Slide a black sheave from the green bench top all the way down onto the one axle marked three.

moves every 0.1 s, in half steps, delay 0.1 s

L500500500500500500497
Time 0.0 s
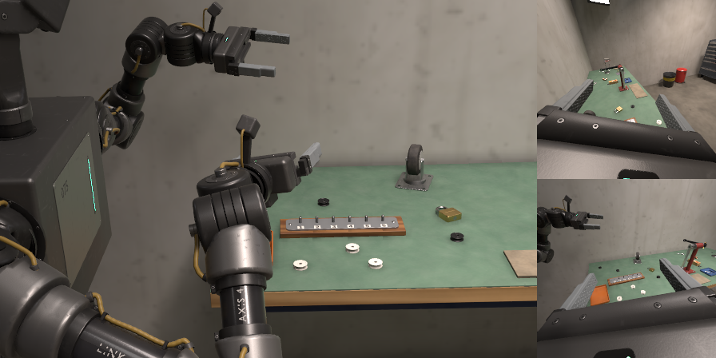C523 R502605529534507594592478468110e490640417 L506593635596507472471533410110e410639671

L504510504499498504500
L513526510499494510492
L524546519497490517500
L532564524496488524494
L537578529494486528500
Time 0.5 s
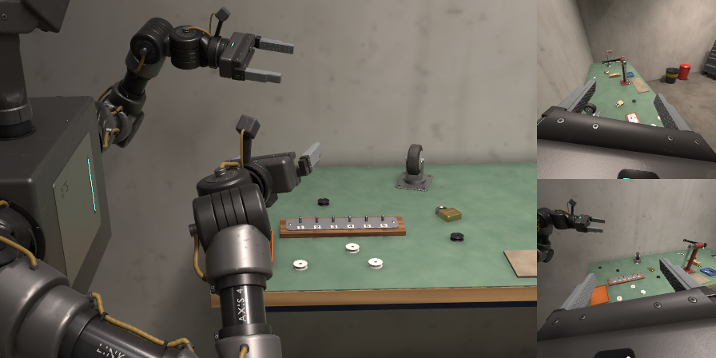C523 R502605529534507594592477468110e489640417 L509600638596514476473529408096e410638671

L539586531494484531494
L539588531494482531500
L535586530494482531495
L534586529496484530500
L531590529494484531494
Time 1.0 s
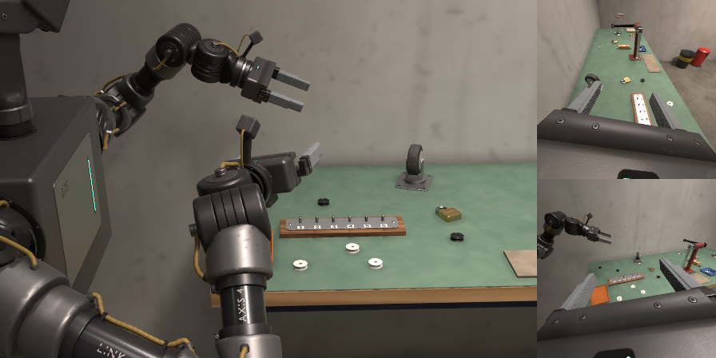C523 R502605529534507594592477468110e490640417 L520624646590541489481516403085e412630673

L529590527494482531500
L527590524494482531494
L525592523494482531500
L522590520496484530494
L520594520494484531500
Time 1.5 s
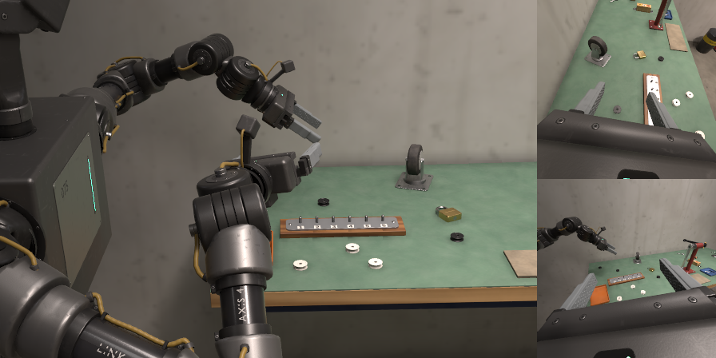C523 R502605529534507594592477468110e490640417 L527648653577564499493507401067e417614675

L517594517494484531495e554404492
L514592514493484530500
L510592510493484530496
L507584507496486527500
L503574503496488524500
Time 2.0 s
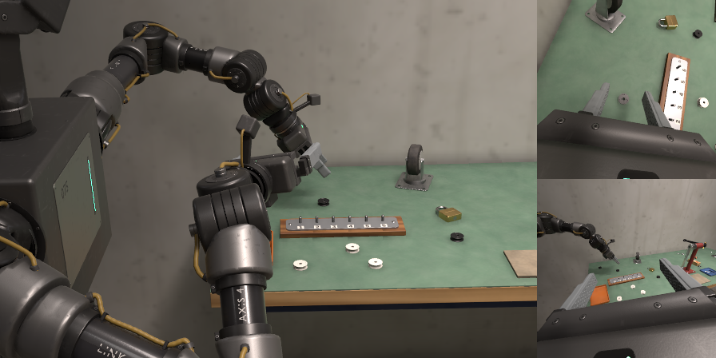C523 R502605529534507594592477468110e490640417 L530669656559580504505501400058e430596672

L501558501496490518500
L499542501497492514500
L496526501
L497510500500498503497
L499502499500500500497
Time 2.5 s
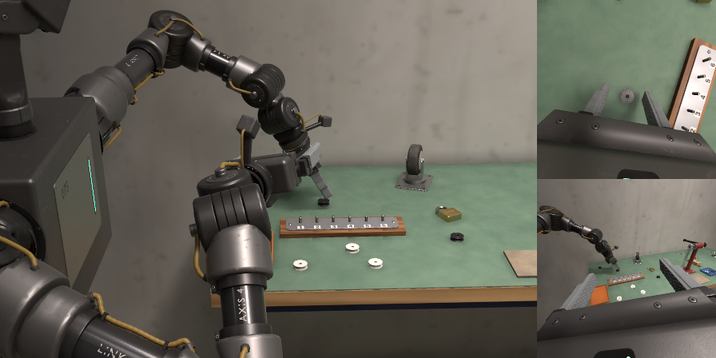C523 R502605529534507594592477468110e490640417 L530681657548587506511500401058e444591667

hold
hold
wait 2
L500508497500500500497
L501518493500500500489
L501526493
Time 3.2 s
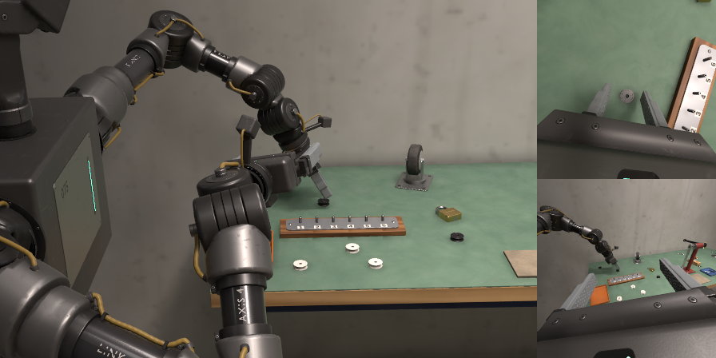C523 R502605529534507594592477468110e490640417 L530681656548587506511500401052e444591667

L501522496500500500496
L499516499
L500510500
hold
hold
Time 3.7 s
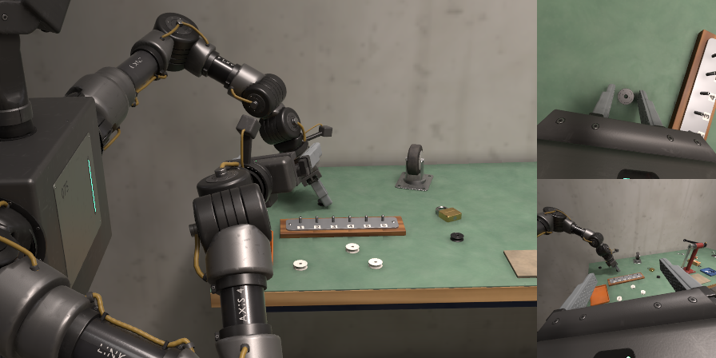C523 R502605529534507594592477468110e490640417 L530687656548588506511500401040e447592667

hold
L499500499500500500460
hold
hold
hold
hold
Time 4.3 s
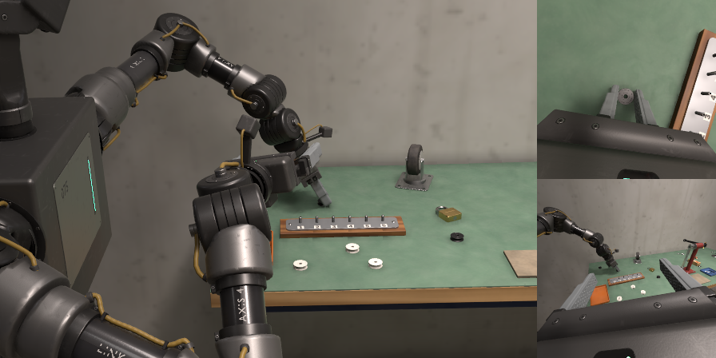C523 R502605529534507594592477468110e490640417 L530687655548588506511500401027e447592666

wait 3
L500482497
L500464492
L502446473500504500500
L503442455500508500500e499478496
L506448432500510500500
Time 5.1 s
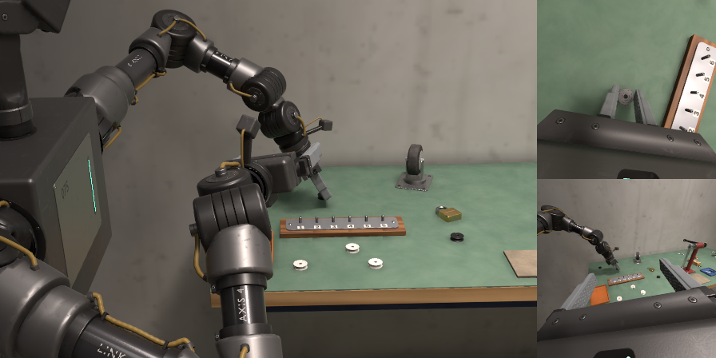C523 R502605529534507594592477468110e490640417 L530681653548587505510500401027e445590666

L508462417500510500500
L508478408500510500500
L506492410499510501500
L505506422499508501500
L505514439500508500500
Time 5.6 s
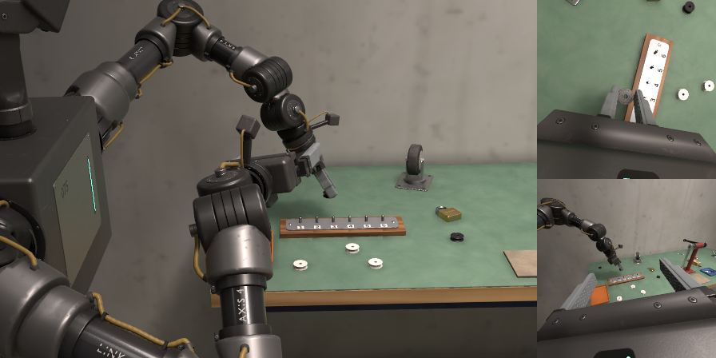C523 R502605529534507594592477468110e489640417 L532672633548587501502500400027e452582661

L503522460
L500522477
L500514492
L500506497
hold
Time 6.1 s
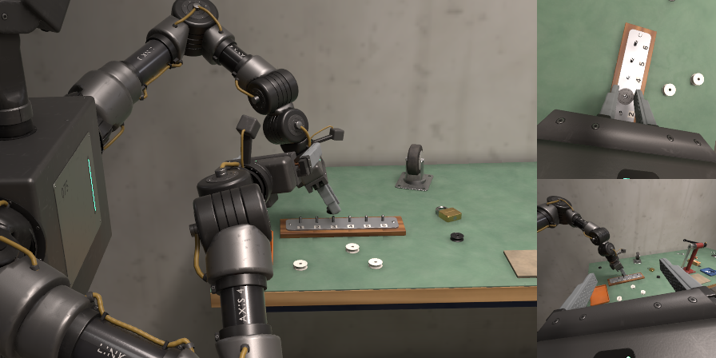C523 R502605529534507594592477468110e490640417 L533677624548588500498500400027e459582657

hold
hold
L500504500
L501508501
L501512501
L500512500
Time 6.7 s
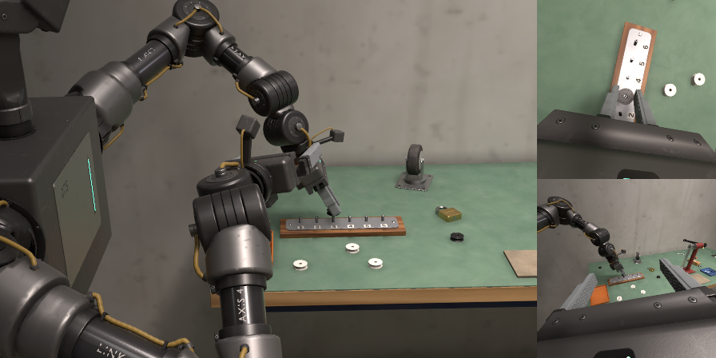C523 R502605529534507594592477468110e489640417 L533678624548587499498500400027e460582657

L497514500
L499514499
L500514500
L500516500
L500512500
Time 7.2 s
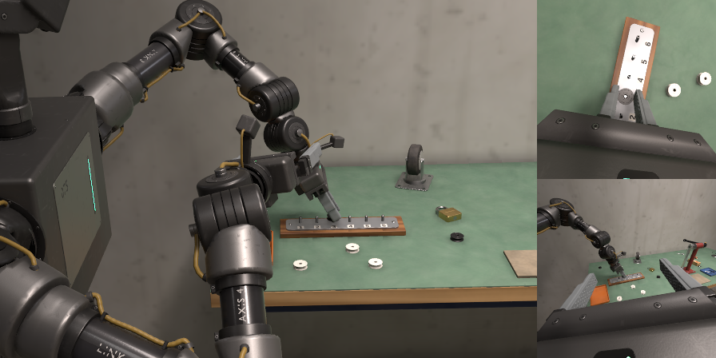C523 R502605529534507594592477468110e489640417 L533681624548587499498500400027e461584657

L500508500
L500504500
hold
hold
hold
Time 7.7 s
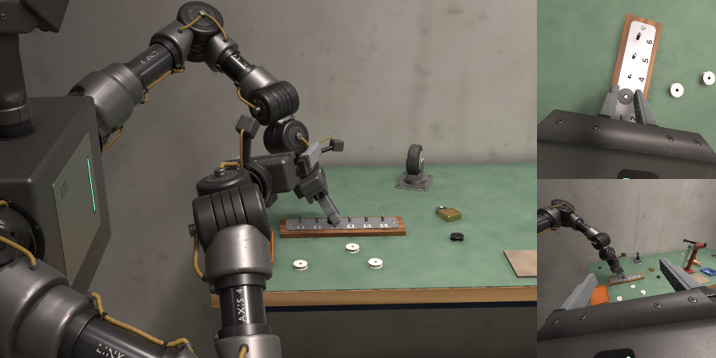C523 R502605529534507594592477468110e489640417 L533683624549587499498500400027e461585657

L500502500499500501510
hold
hold
hold
L500490500
L497476500
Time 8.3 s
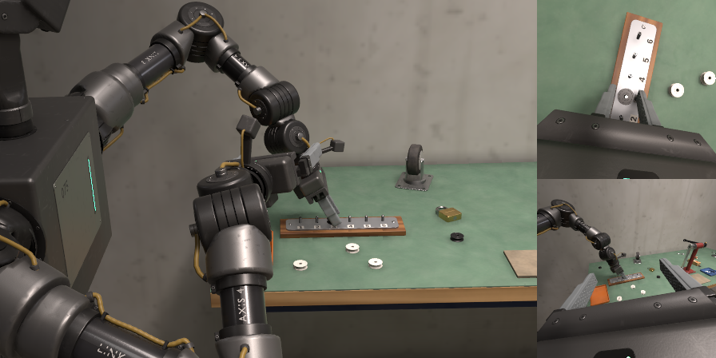C523 R502605529534507594592477468110e489640417 L533683624548588499498500400037e461585657

L493456499500500500505
L486438500
L477428500500500500511
L466428500
L462438501501500501507
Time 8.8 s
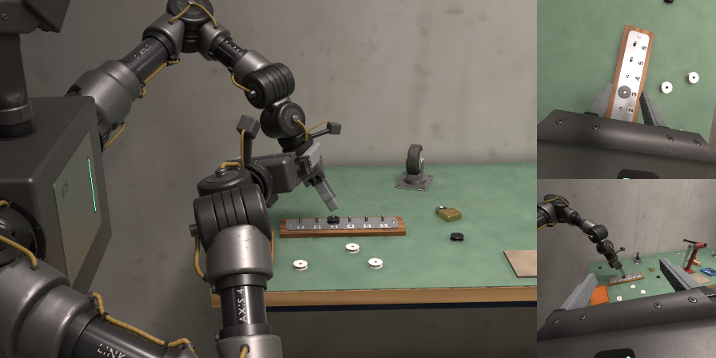C523 R502605529534507594592477468110e489640417 L531671624548588499498499400053e455579658

L463450503
L473470501
L486486500500500500500
hold
hold
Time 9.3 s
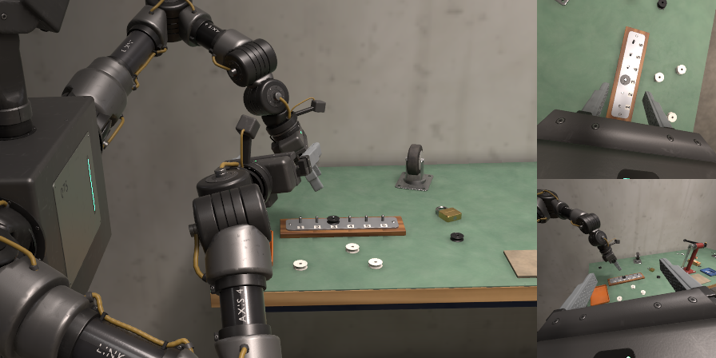C523 R502605529534507594592477468110e489640417 L523661624548588499498500400060e447574661

hold
hold
hold
hold
hold
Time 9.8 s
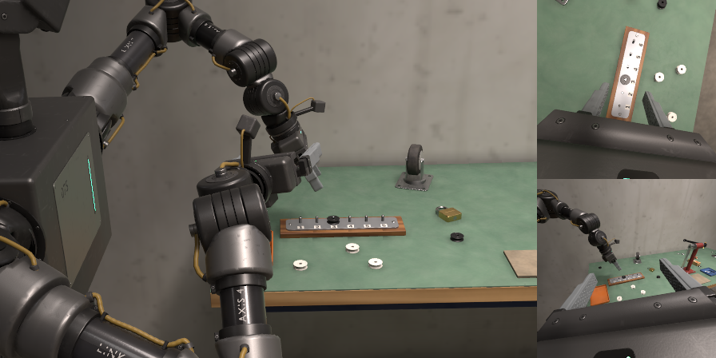C523 R502605529534507594592477468110e489640417 L523661624548588499498500400060e447575661

hold
hold
hold
hold
hold
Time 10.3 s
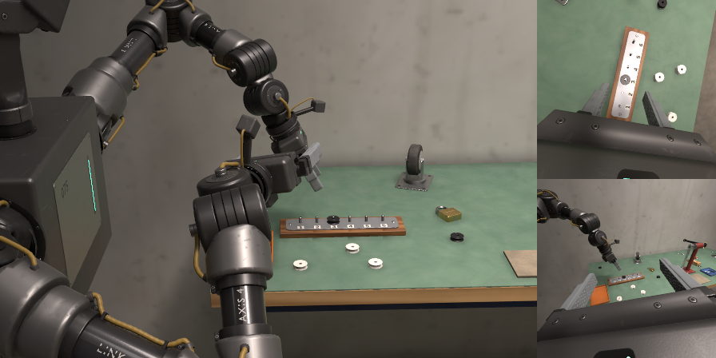C523 R502605529534507594592477468110e489640417 L523661624548588499498500400060e447575661

done
